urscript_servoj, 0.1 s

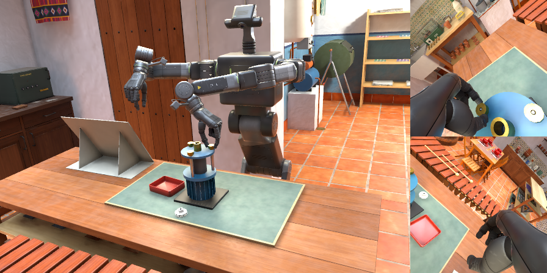R joints 96 63 -74 105 77 -79 34, 498 -296 1190, 1 0 -100, 99 15 1, 21, tips 15 22 124, 15 71 125, 6 44 74, -10 40 66, -22 39 60. L joints 96 -4 -101 53 79 -115 143, 537 48 1069, 0 0 -100, 1 -100 0, 9, tips 14 -30 124, 16 -63 125, 6 -45 63, -10 -43 56, -22 -42 51. Torso joints 378. Base. Camera 1572 613 1519, -82 -47 -33, -47 88 -7
servoj([1.6701, 1.0959, -1.2884, 1.8305, 1.3448, -1.3732, 0.5899]) # right
rq_move(199) # right
set_thumb([0.015, 0.022, 0.124]) # right
set_index([0.015, 0.071, 0.125]) # right
set_middle([0.006, 0.044, 0.074]) # right
set_ring([-0.010, 0.040, 0.066]) # right
set_little([-0.022, 0.039, 0.060]) # right
servoj([1.6739, -0.0630, -1.7555, 0.9264, 1.3863, -2.0115, 2.4877]) # left
rq_move(231) # left
set_thumb([0.014, -0.030, 0.124]) # left
set_index([0.016, -0.063, 0.125]) # left
set_middle([0.006, -0.045, 0.063]) # left
set_ring([-0.010, -0.043, 0.056]) # left
set_little([-0.022, -0.042, 0.051]) # left
set_torso([0.378])
set_base([0.000, 0.000, 0.0000])

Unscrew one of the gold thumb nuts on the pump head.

servoj([1.6707, 1.0952, -1.2882, 1.8310, 1.3445, -1.3744, 0.5912]) # right
rq_move(201) # right
set_index([0.015, 0.072, 0.125]) # right
set_little([-0.021, 0.039, 0.059]) # right
servoj([1.7023, -0.0053, -1.7811, 1.0739, 1.3517, -1.9372, 2.3819]) # left
rq_move(228) # left
set_index([0.017, -0.064, 0.125]) # left
set_ring([-0.010, -0.042, 0.057]) # left
set_little([-0.022, -0.041, 0.052]) # left
set_base([0.000, 0.000, 0.0001])
